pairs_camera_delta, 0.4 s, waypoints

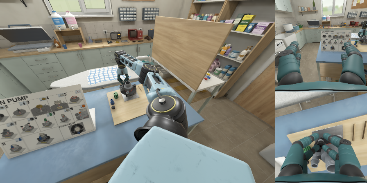R -123 -90 801, -1 75 66, 99 -10 12, 9, tips 18 -13 131, 19 12 131, -19 11 131, -19 -13 131. L -440 352 -59, -44 -55 71, 90 -25 37, 112, tips 19 66 131, 19 -66 131, -19 -66 131, -19 66 131. Base. Head -65 42. Camera 1423, 0 -74 -67

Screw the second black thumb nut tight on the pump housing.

R: position x=-4 y=-3 z=-6 rotation rx=+0.5 ry=-8.2 rz=-7.9 grip=+1 thumb thumb_x=+0 thumb_y=+0 thumb_z=+0 index index_x=+0 index_y=+0 index_z=+1 middle middle_x=+0 middle_y=+2 middle_z=+3 ring ring_x=+0 ring_y=-1 ring_z=+2 | L: position x=-2 y=-4 z=+3 rotation rx=-0.2 ry=+0.0 rz=+0.0 | base forward=+0 left=+0 turn_left=+0.0 | head pan=+0.2 tilt=+0.0
